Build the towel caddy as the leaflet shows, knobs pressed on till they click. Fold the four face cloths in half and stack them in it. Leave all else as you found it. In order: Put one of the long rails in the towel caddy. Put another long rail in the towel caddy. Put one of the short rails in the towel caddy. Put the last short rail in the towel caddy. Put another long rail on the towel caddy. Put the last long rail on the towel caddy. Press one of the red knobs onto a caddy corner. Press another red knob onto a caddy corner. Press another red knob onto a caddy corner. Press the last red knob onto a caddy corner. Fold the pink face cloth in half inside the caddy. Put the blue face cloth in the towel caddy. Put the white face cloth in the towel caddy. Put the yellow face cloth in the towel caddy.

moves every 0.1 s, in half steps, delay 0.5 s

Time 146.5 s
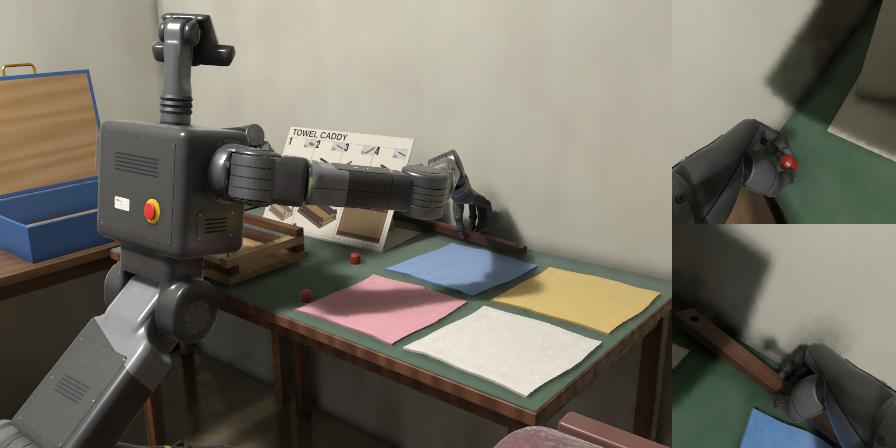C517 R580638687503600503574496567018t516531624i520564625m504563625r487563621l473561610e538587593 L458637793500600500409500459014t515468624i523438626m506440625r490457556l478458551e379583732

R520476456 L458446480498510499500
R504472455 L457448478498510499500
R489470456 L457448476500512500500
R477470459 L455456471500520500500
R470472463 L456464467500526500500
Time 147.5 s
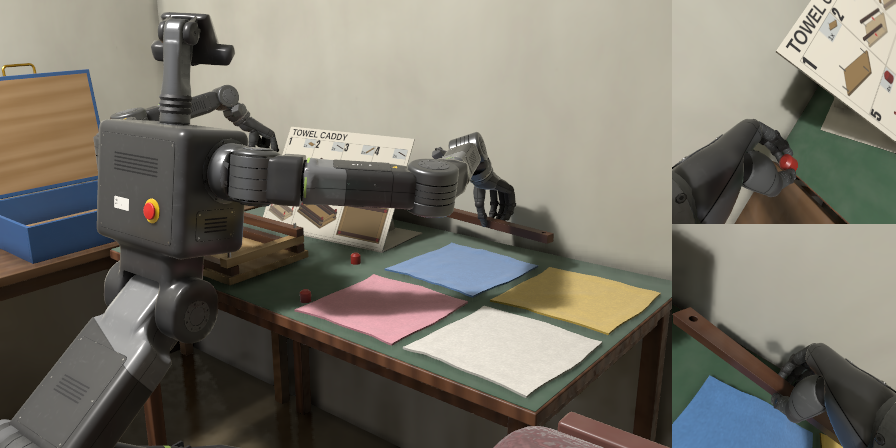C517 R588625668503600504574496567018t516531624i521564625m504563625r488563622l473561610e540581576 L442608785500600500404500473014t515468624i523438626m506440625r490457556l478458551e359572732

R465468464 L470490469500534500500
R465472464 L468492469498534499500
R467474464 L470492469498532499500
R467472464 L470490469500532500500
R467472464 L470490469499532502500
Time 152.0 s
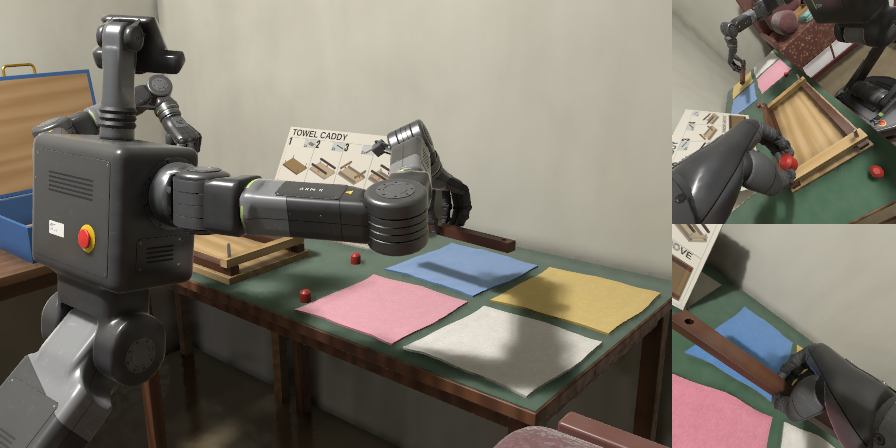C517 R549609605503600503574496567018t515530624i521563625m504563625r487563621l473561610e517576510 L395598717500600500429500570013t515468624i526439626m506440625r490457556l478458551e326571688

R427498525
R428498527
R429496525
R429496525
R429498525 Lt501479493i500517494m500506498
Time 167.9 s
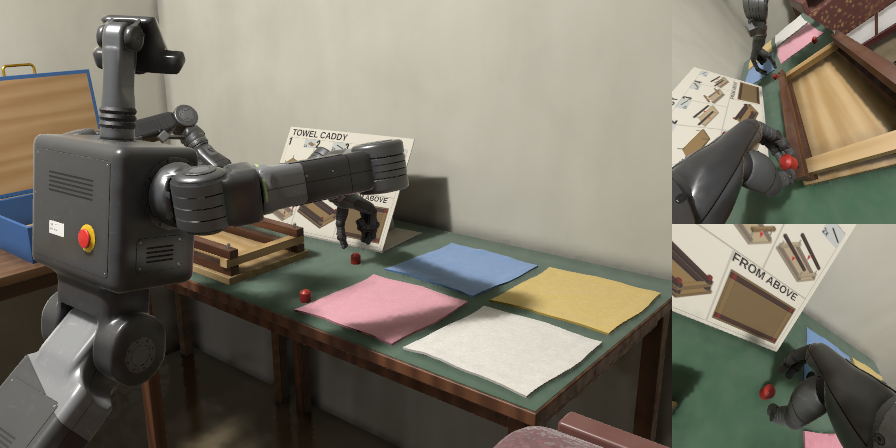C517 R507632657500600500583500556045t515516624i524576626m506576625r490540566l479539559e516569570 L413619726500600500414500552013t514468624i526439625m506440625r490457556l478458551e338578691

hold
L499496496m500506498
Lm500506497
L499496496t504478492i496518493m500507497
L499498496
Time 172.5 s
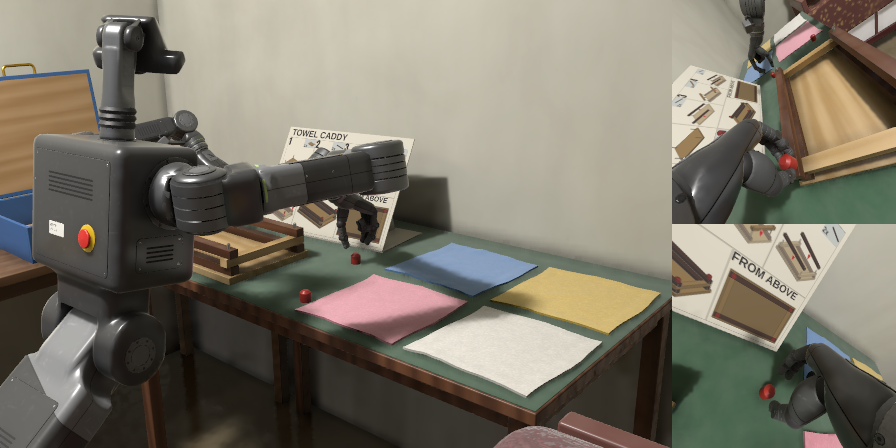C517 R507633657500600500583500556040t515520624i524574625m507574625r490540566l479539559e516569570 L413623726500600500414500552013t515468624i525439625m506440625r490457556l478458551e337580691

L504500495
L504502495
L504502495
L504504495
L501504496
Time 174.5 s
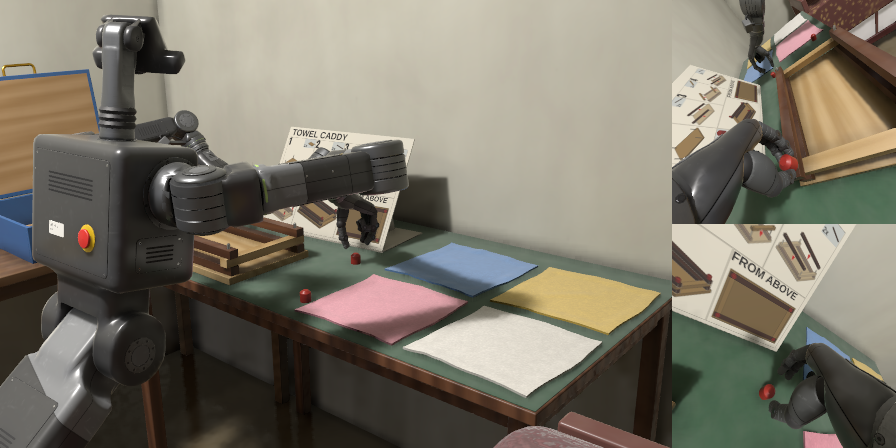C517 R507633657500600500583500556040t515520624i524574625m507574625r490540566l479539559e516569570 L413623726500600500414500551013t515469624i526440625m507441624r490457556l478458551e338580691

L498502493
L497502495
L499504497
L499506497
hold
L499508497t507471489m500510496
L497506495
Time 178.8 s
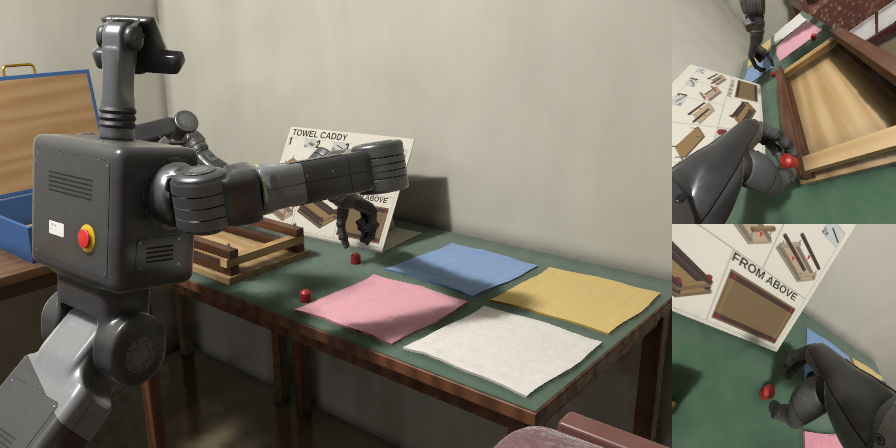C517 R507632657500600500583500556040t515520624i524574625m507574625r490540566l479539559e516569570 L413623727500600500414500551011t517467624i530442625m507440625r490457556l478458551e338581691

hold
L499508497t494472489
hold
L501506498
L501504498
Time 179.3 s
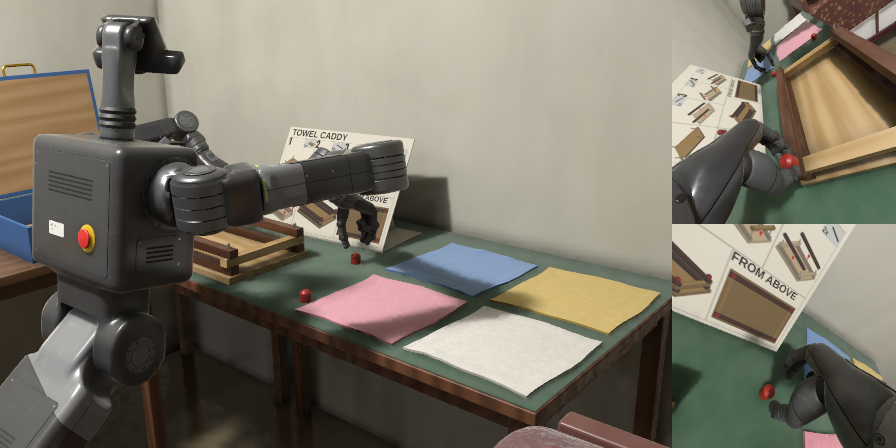C517 R507633657500600500583500556040t515520624i524574625m507574625r490540566l479539559e516569570 L414623726500600500414500551013t523468624i522438626m507442624r490457556l478458551e338581691

L503502499
hold
L501504498
hold
L499506496t498472488m500510495
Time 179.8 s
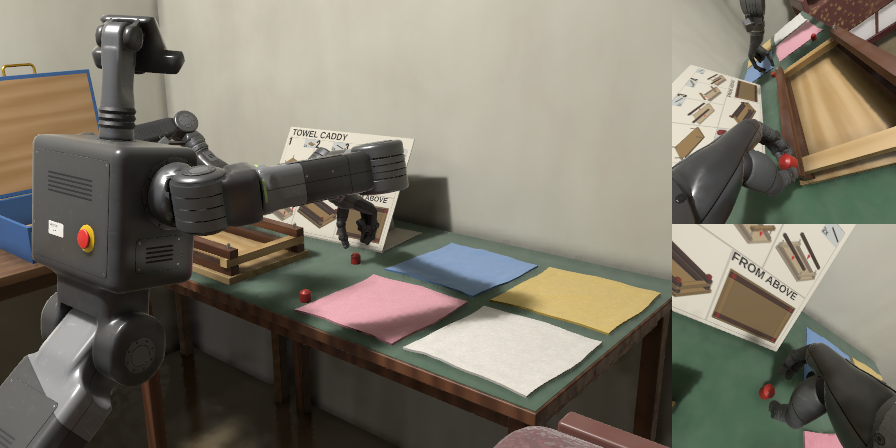C517 R507633657500600500583500556040t515520624i524574625m507574625r490540566l479539559e515569570 L413623726500600500414500551014t518468625i524438626m506440625r490457556l478458551e338581691

L501506498
L503504497
L503502497
L501502496
hold
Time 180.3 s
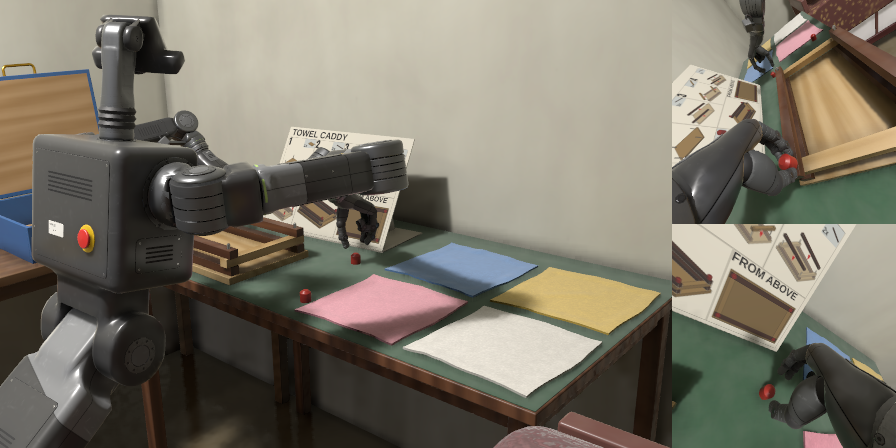C517 R507633657500600500583500556040t515520624i524574625m507574625r490540566l479539559e515569570 L413623726500600500414500551014t517468625i524439626m507439625r490457556l478458551e338581691

L501504498
Lt505471489i497517493
hold
L503502497
hold
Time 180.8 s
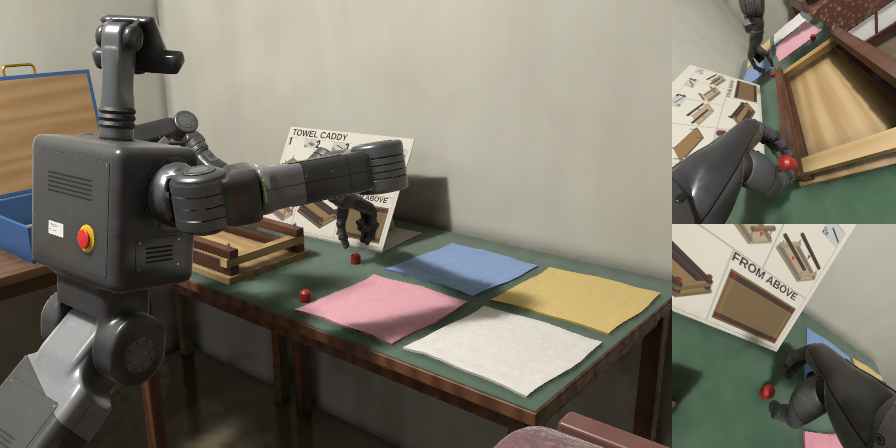C517 R507633657500600500583500556040t515520624i524574625m507574625r490540566l479539559e515569570 L413623726500600500414500552014t513468624i524440625m507439625r490457556l478458551e338581691

L501502496
L499504496t506471489
hold
L499506496
L501504496t507471489
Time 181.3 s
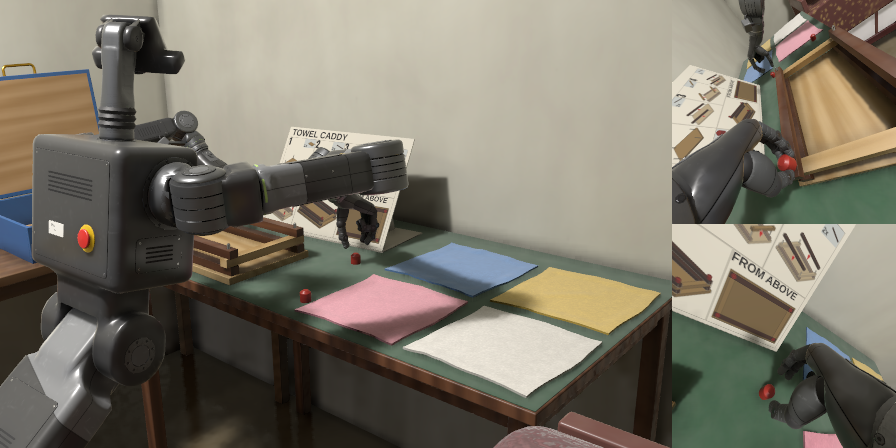C517 R507633657500600500583500556040t515520624i524574625m507574625r490540566l479539559e516569570 L413623726500600500414500551013t512468624i525441625m508438625r490457556l478458551e337581691

L502502494
L500502494t508471489
L499504496
hold
L499506497t508470488i495517493m498512495
hold
L499502496
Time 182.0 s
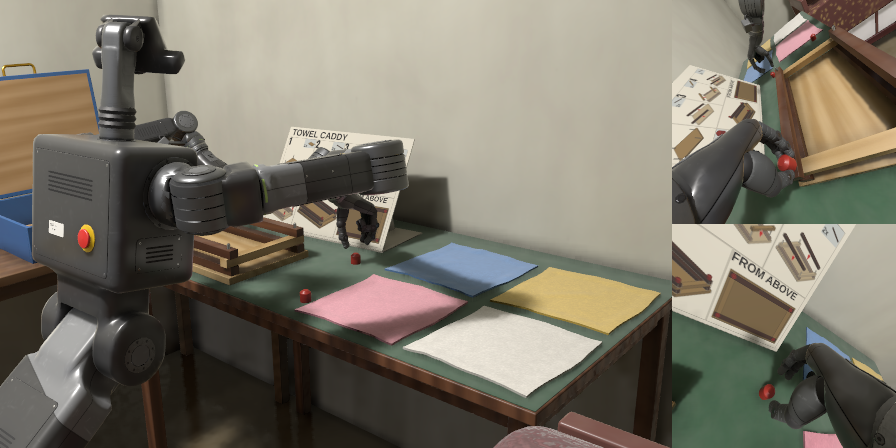C517 R507633657500600500583500556040t515520624i524574625m507574625r490540566l479539559e516569570 L413623725500600500414500551014t513469624i525441625m508439625r490457556l478458551e337581691

L499502496
hold
L499504496
hold
L499506497
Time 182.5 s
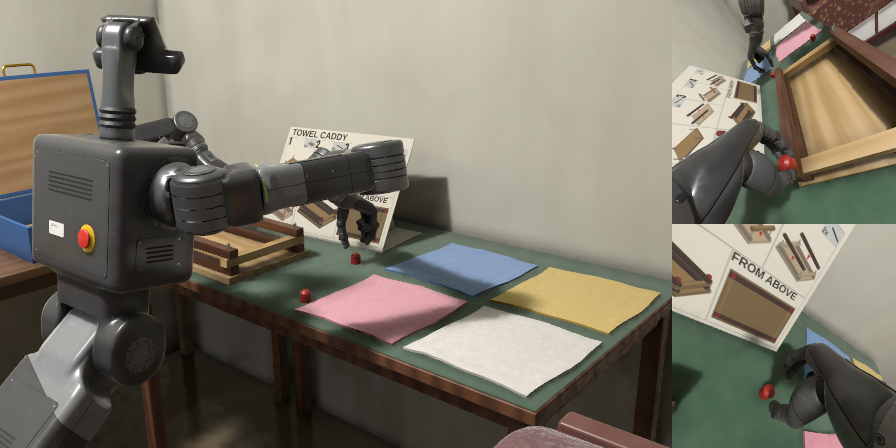C517 R507632657500600500583500556040t515520624i524574625m507574625r490540566l479539559e516569570 L413623725500600500414500552014t514469624i523440625m506439624r490457556l478458551e337581691

hold
L497504495
L497502495
L499504496
R499498497 L499504497
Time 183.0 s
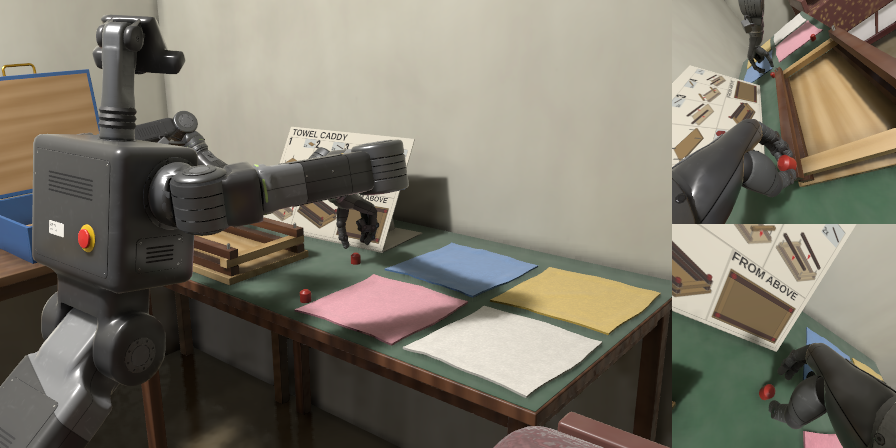C517 R507633657500600500583500556040t515520624i524574625m507574625r490540566l479539559e516569570 L413623725500600500414500551014t515469625i522440626m506440624r490457556l478458551e337581690

hold
L499506497
L499504496
L495502496t504470488i498518493
L493502496
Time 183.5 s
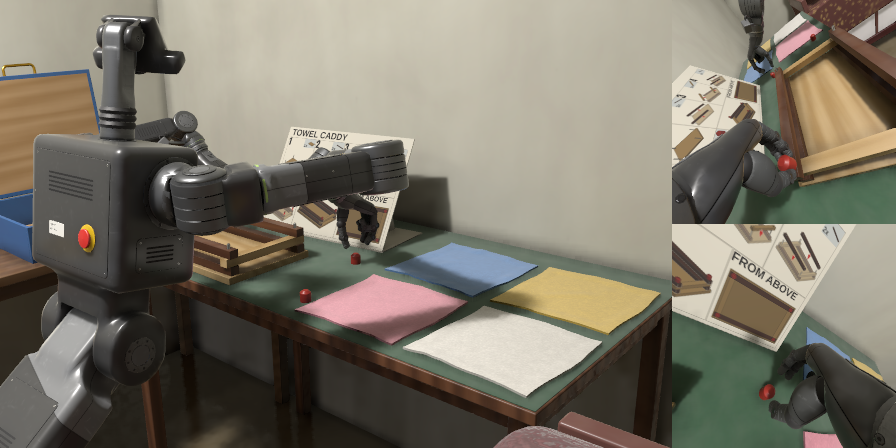C517 R507633657500600500583500556040t515520624i524574625m507574625r490540566l479539559e516569570 L413623725500600500414500551014t515469625i522440626m506440624r490457556l478458551e337581690

hold
L497500497
hold
L499502497
L499504497
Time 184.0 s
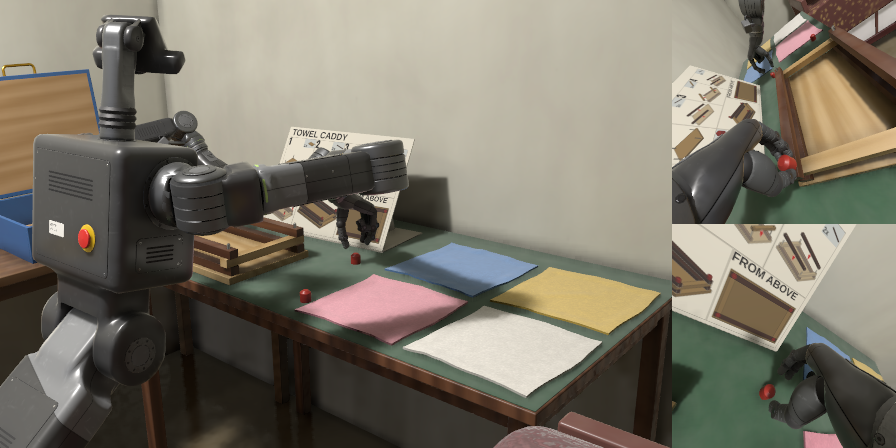C517 R507633657500600500583500556040t515520624i524574625m507574625r490540566l479539559e515569570 L413623725500600500414500551014t515469624i523440626m506439625r490457556l478458551e337581690

L499506497
hold
L496504499
L493502502
hold
L495502503
L496500501
L497502501
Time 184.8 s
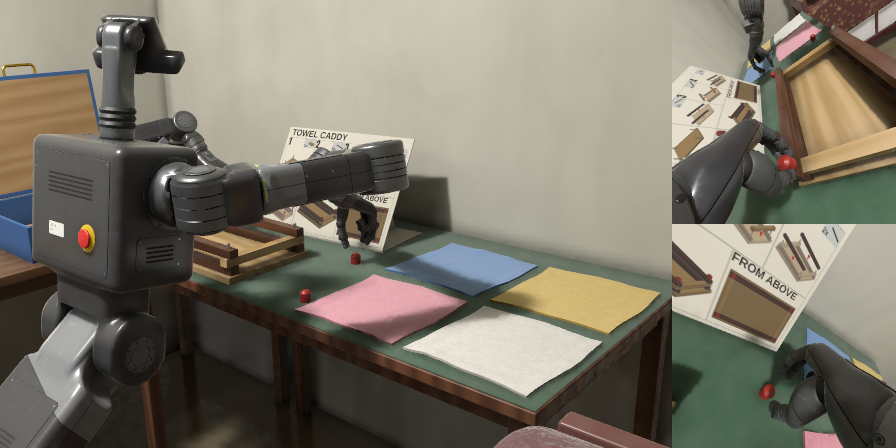C517 R507633657500600500583500556040t515520624i524574625m507574625r490540566l479539559e516569570 L413623725500600500414500551014t514468624i523440626m506439625r490457556l478458551e337581690

L498504499
hold
L498506499
hold
L497502503
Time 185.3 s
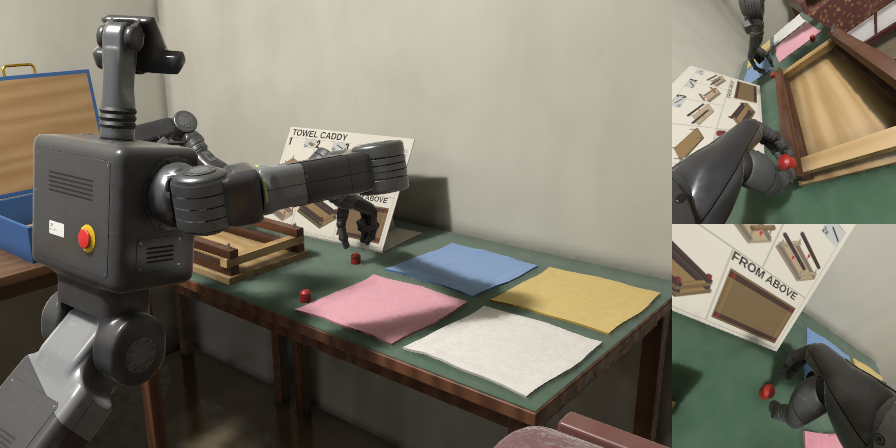C517 R507633657500600500583500556040t515520624i524574625m507574625r490540566l479539559e516569570 L413623726500600500414500552014t515468624i523439626m506438625r490457556l478458551e337581690

L498502506
hold
L499500504t504473489i497520492
L499500502
L498502499
L499504497
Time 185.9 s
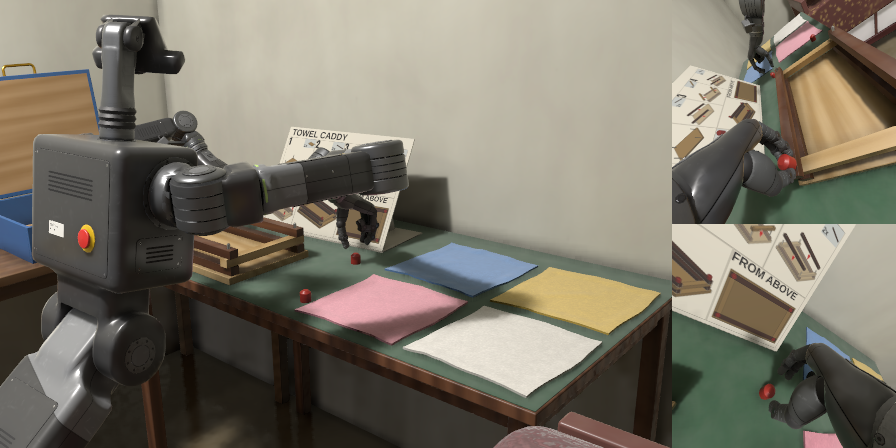C517 R507633657500600500583500556040t515520624i524574625m507574625r490540566l479539559e515569570 L413623726500600500414500552014t515467624i524439626m506439625r490457556l478458551e337581691

hold
L498506499
L500504500
L502502501
L504502501
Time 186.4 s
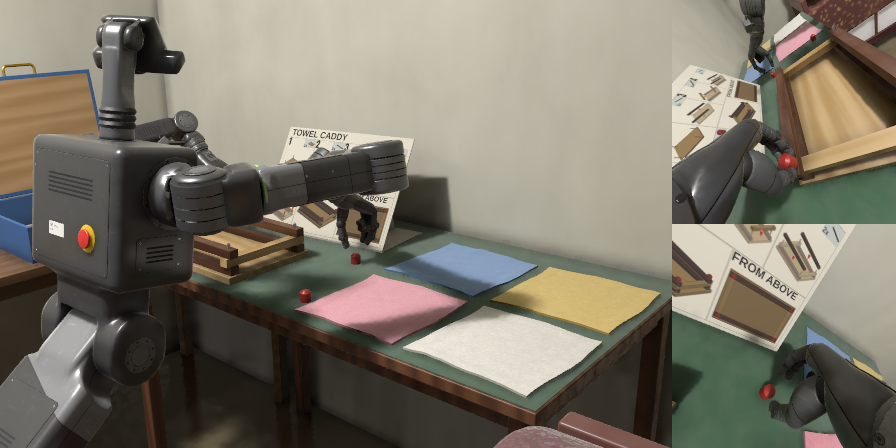C517 R507633657500600500583500556040t515520624i524574625m507574625r490540566l479539559e515569570 L413623726500600500414500552013t516467624i525439626m506439625r490457556l478458551e338581691

hold
Lt501472489m500510496
hold
hold
L502504501
L501510498
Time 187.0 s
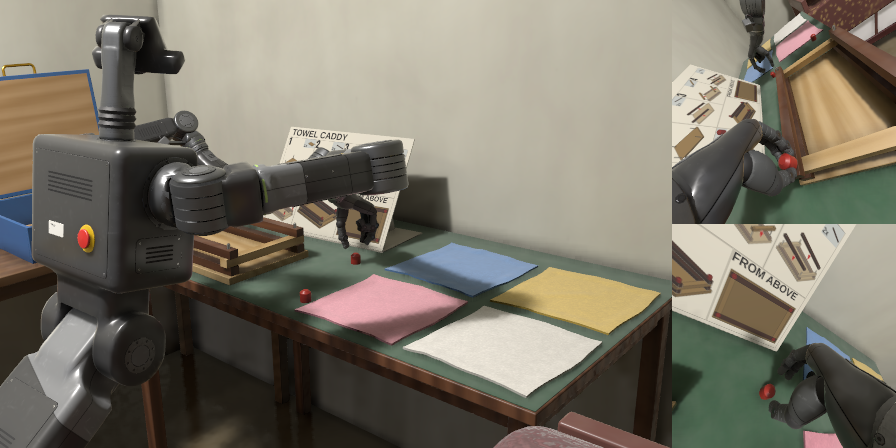C517 R507633657500600500583500556040t515520624i524574625m507574625r490540566l479539559e515569570 L413623726500600500414500552013t517468624i525439626m506440624r490457556l478458551e338581691

L501514496
L501518498
L501520498
L501522498t503470487i496515494m499512494
L501524498
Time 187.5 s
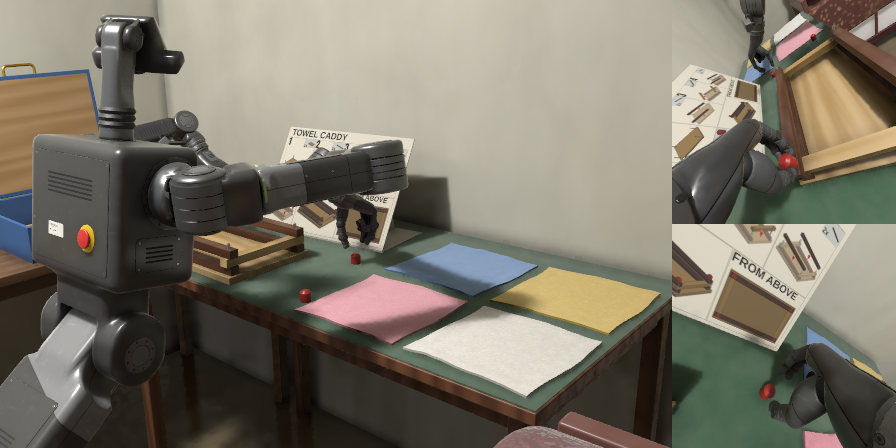C517 R507633657500600500583500556040t515520624i524574625m507574625r490540566l479539559e515569570 L413623726500600500414500552013t516468624i526439626m507440625r490457556l478458551e338581691

hold
L501526498499500502500
hold
hold
hold
hold
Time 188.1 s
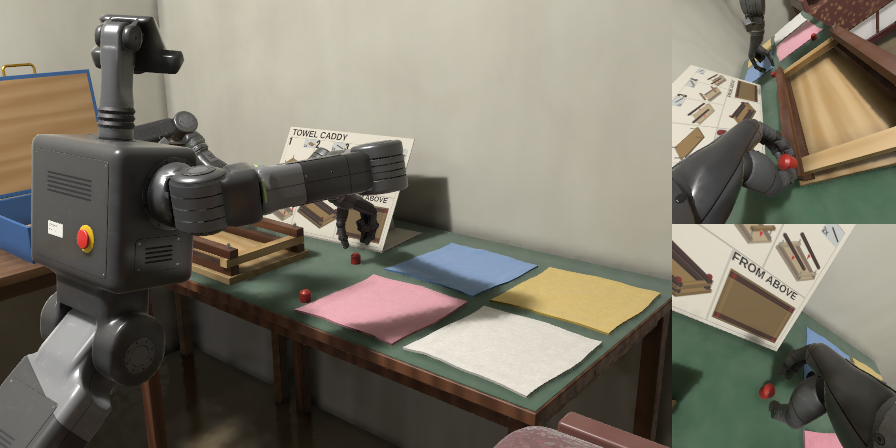C517 R507633657500600500583500556040t515520624i524574625m507574625r490540566l479539559e515569570 L413623726501600500414500551013t516468624i525440625m506440624r490457556l478458551e338582691

hold
L500524500
hold
hold
L501526498
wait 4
L500522500
L500518500
L501516498
L501512498
hold
hold
L501508498
L501504498
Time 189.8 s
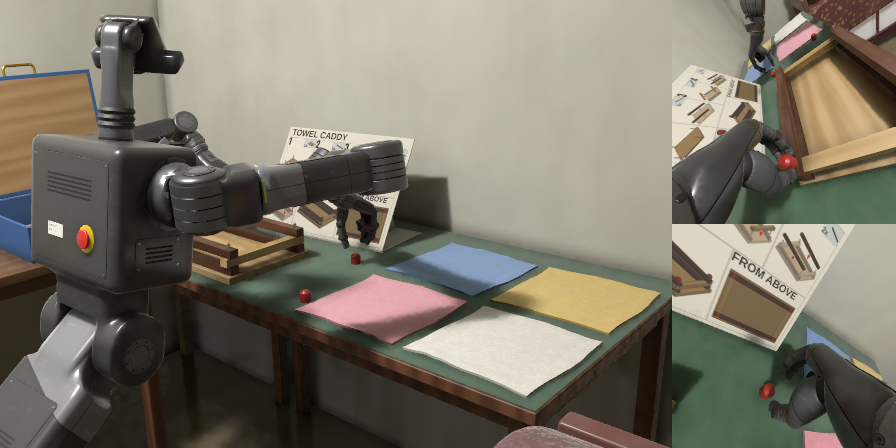C517 R507633657500600500583500556040t515520624i524574625m507574625r490540566l479539559e515569570 L413623726500600500414500551013t516468624i525440625m506440624r490457556l478458551e338582691

L501500498
L501496498
L501494498
L501494496
L501494496
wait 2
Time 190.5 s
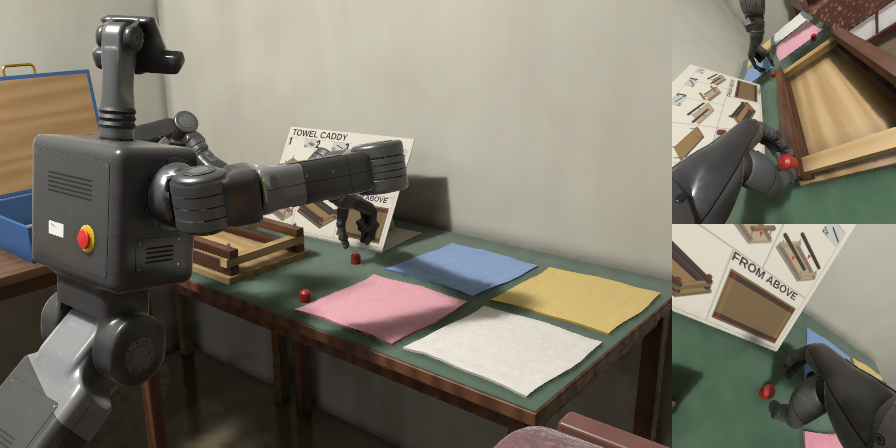C517 R507633657500600500583500556040t515520624i524574625m507574625r490540566l479539559e515569570 L413623726500600500414500551013t516468624i525440625m506440624r490457556l478458551e338582691

L501496498
hold
hold
hold
Lt501485495i498508497m499506497
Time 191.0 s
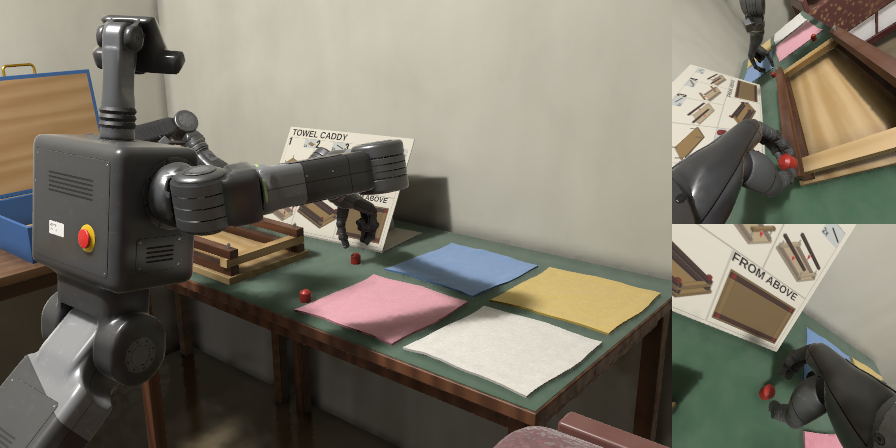C517 R507632657500600500583500556040t515520624i524574625m507574625r490540566l479539559e516569570 L413623726500600500414500551013t516468624i525439626m506440624r490457556l478458551e338581691

Lt499500500i500501500m500501500
Lt500501500i500499500m500499500
Lt500501500i500499500m501498500
Lt500501500i500498500m500498500
Lt500502500i500497500m500497500
Lt500505499i500494499m500494500r500500503l501502502
Lt500504499i498495499r500501504l501503503
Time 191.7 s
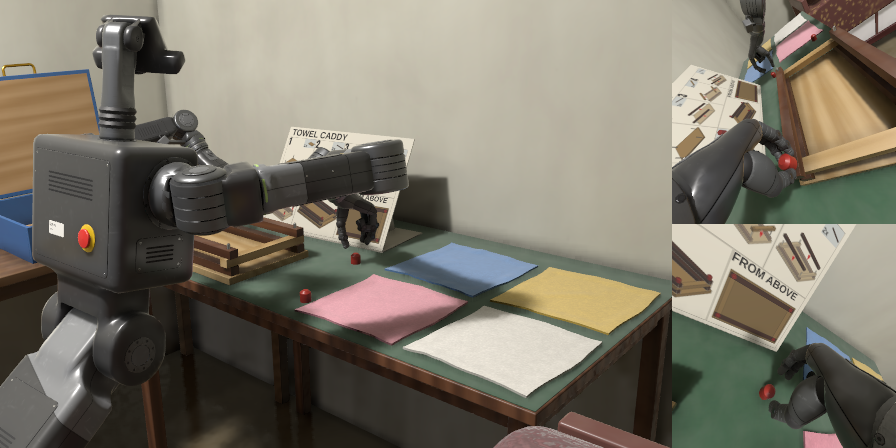C517 R507633657500600500583500556040t515520624i524574625m507574625r490540566l479539559e516569570 L413623726500600500414500551015t515469624i526438626m506439625r490457556l478458551e338581691

Lt500502500i498497500m500497501r500502507l500501504
Ll500501503
L499496496r500500503
L499492496i500501500r500500502l500500502
Lr500500502l501500502
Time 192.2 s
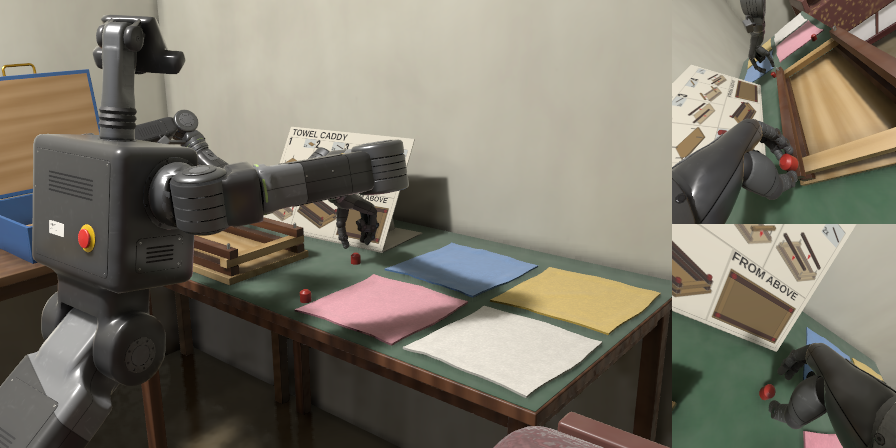C517 R507633657500600500583500556040t515520624i524574625m507574625r490540566l479539559e516569570 L413623726500600500414500551024t516473624i526433625m506434625r490458557l478459552e338581691

hold
Lr500500502l501500502
hold
Lr500501501l500500502
hold
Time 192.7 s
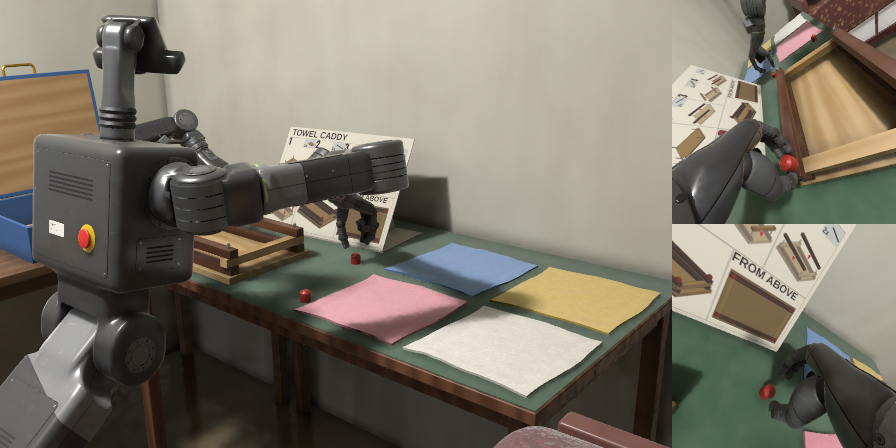C517 R507633657500600500583500556040t515520624i524574625m507574625r490540566l479539559e516569570 L413622726500600500414500551027t516474624i524432626m506432626r490459564l478461556e338581691

hold
L499494496
L499490496t499498500i500503500m500504500
Lt499495500i500506500m500506500
hold
L501498498t500496500i500506500m500506500
Lt500501500i500506500m500501500
Lt501490497i499505498m500505497r500500499l500500499
Lt502478493i498509496m499510495r500500497l501500497
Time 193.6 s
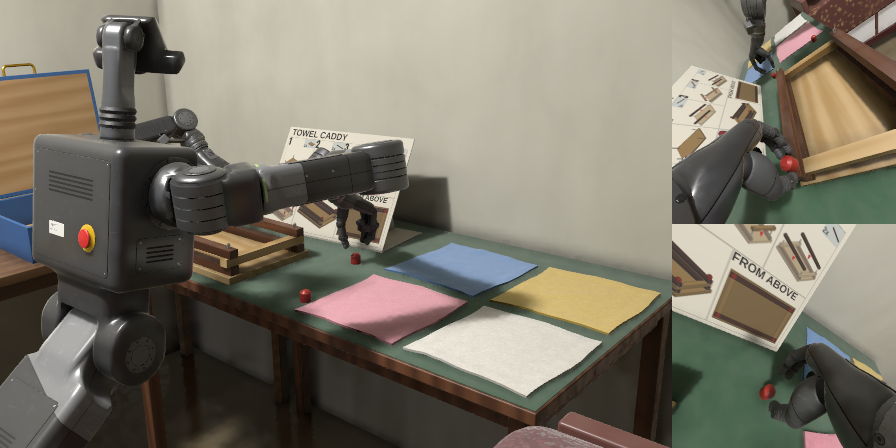C517 R507633657500600500583500556040t515520624i524574625m507574625r490540566l479539559e516569570 L413621726500600500414500551026t515474624i524433626m506433626r490460566l478461560e337581691

Lt503473490i497511495m499512494
Lt502479493i498509496m499509496r500500497l501499497
Li498511496m500510496r500500497l501499497
Lt502479493
Lr500500497l500500498
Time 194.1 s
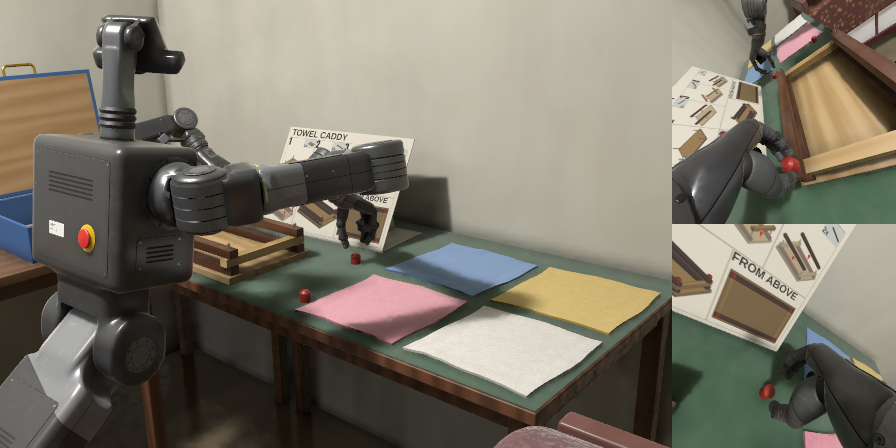C517 R507633657500600500583500556040t515520624i524574625m507574625r490540566l479539559e516569570 L413621726500600500414500551018t515471624i524439626m506438626r490460566l478461560e338581691

Lt502478492i498512496m500511495r500499497l500500498
Ll500500498
Lt502477491r500499497l500499498
Lt502476491m499512495
L501496498i497513496r500499498l500499499
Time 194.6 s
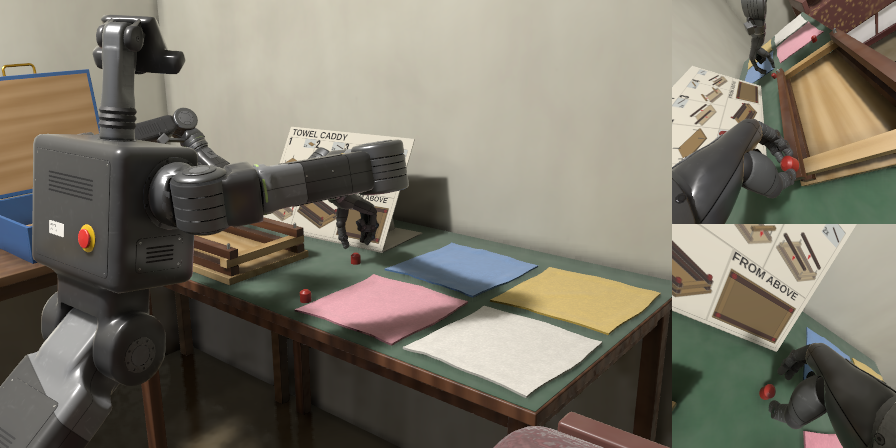C517 R507633657500600500583500556040t515520624i524574625m507574625r490540566l479539559e516569570 L413621726500600500414500551015t515469624i524439625m506439625r490460561l479460555e338581691

L501494498t502475491l500499499
L501490498t503475490i497514495m499513494r500499499
L501488498t503474490r500499499
L501486498r499498499
L501486498t502473489i498515494
